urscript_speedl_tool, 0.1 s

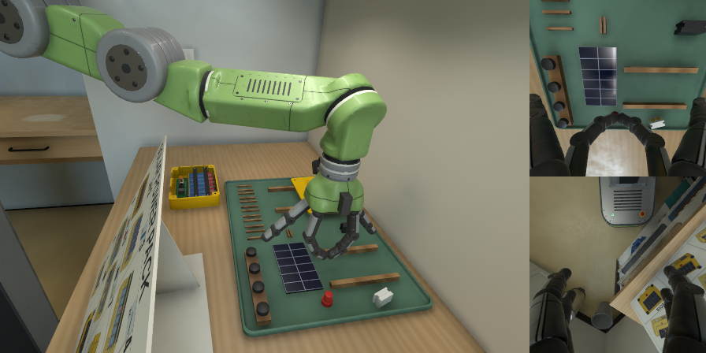R -381 231 81, 0 100 0, 63 0 78, 126, tips 18 -74 147, 18 74 147, -18 74 147, -18 -74 147. L 124 358 391, -1 100 -2, 99 1 17, 126, tips 18 102 129, 18 -104 128, -18 -7 145, -18 7 145. Base. Camera 1237, 2 49 87, 100 -5 0

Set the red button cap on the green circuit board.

speedl(in_tool([0.001, -0.003, 0.000, 0.00, 0.00, 0.00]), a=5) # right
rq_move(0) # right
set_thumb([0.000, 0.000, 0.000]) # right
set_index([0.000, 0.000, 0.000]) # right
set_middle([0.000, 0.000, 0.000]) # right
set_ring([0.000, 0.000, 0.000]) # right
speedl(in_tool([-0.108, -0.012, 0.036, 0.00, 0.00, 0.00]), a=5) # left
rq_move(0) # left
set_thumb([0.000, 0.000, 0.000]) # left
set_index([0.000, 0.000, 0.000]) # left
set_middle([0.000, 0.000, 0.000]) # left
set_ring([0.000, 0.000, 0.000]) # left
set_base([0.000, 0.000, 0.00])
